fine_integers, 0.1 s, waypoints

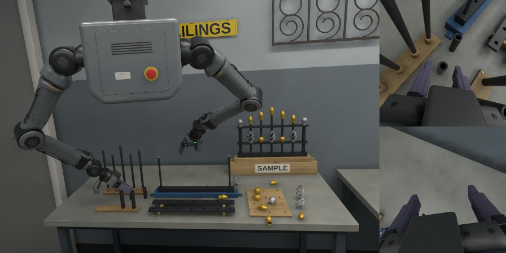R 511 -226 937, 59 25 -76, 39 -92 0, 94. L 312 123 822, 19 -68 -71, -96 -27 0, 43. Base. Camera -1088 -66 1468, 97 -11 -24, -12 -99 -6
51082,-22556,93670,-27720,-5580,-10119,9400,31245,12296,82250,20251,-15330,8428,4294,0,0,0

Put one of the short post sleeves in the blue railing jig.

51087,-22542,93672,-27760,-5677,-10176,9400,31416,11815,80551,20170,-15396,8337,4294,-16,-7,-8
